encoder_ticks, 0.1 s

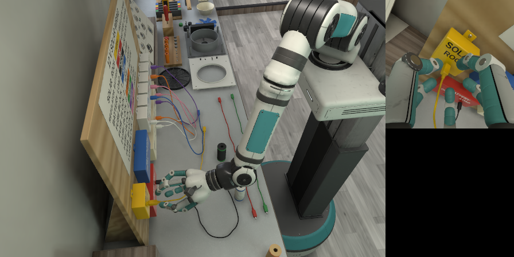R joints -45 55 101 55 -51 87, 652 360 278, 92 0 -40, -12 -95 -28, 45, tips 0 -31 146, 29 -10 146, 18 25 146, -18 25 146, -29 -10 146. Torso joints 922. Base. Camera 561 767 1059, -1 -65 -76, -100 8 -5
1540,2678,3203,2676,1466,3043,45,0,-31,146,29,-10,146,18,25,146,-18,25,146,-29,-10,146,922,0,0,2048

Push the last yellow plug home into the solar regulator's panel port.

1532,2669,3213,2704,1460,3035,46,0,-31,146,30,-10,146,18,25,146,-18,25,146,-30,-10,146,922,0,0,2048
